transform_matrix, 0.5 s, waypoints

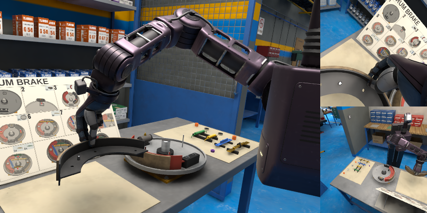R 499 47 157, -16 8 -98, 89 -42 -18, 2, tips 12 32 104, 19 46 105, 5 47 105, -9 36 47, -18 35 43. Base. Camera 189 530 378, 28 -93 -22, -95 -31 8
matrix: 0.426 0.891 -0.159 0.499 0.905 -0.419 0.077 0.047 0.002 -0.177 -0.984 0.157; gripper: 0.002; thumb: 0.012 0.032 0.104; index: 0.019 0.046 0.105; middle: 0.005 0.047 0.105; ring: -0.009 0.036 0.047; little: -0.018 0.035 0.043
base: 0.000 0.000 0.000

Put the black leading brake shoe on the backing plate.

matrix: 0.426 0.890 -0.162 0.499 0.905 -0.418 0.079 0.047 0.002 -0.180 -0.984 0.158; gripper: 0.000; thumb: 0.019 0.068 0.080; index: 0.016 0.028 0.095; middle: 0.004 0.028 0.093; ring: -0.009 0.035 0.047; little: -0.018 0.035 0.042
base: 0.000 0.007 -0.116
